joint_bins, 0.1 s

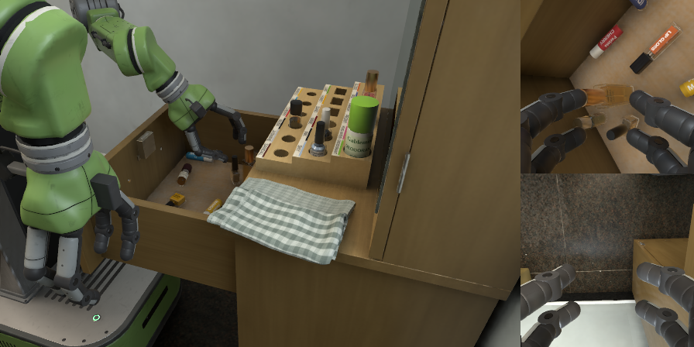R joints 24 -15 66 62 120 148 6, 451 -362 207, 0 0 -100, 0 100 0, 50, tips 18 -33 147, 18 33 147, -18 33 147, -18 -33 147. L joints -41 -37 53 79 -6 -92 116, 445 63 123, 58 22 -79, -52 -64 -56, 35, tips 19 26 146, 18 -25 146, -18 -26 146, -18 26 146. Torso joints 614. Base. Camera 725 -613 564, -24 78 -57, 95 30 1

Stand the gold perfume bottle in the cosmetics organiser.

128 128 128 128 128 128 128 102 128 128 128 128 128 128 128 128 128 128 128 128 132 124 126 133 129 137 145 70 128 128 128 128 128 128 128 128 128 128 128 128 128 128 128 128
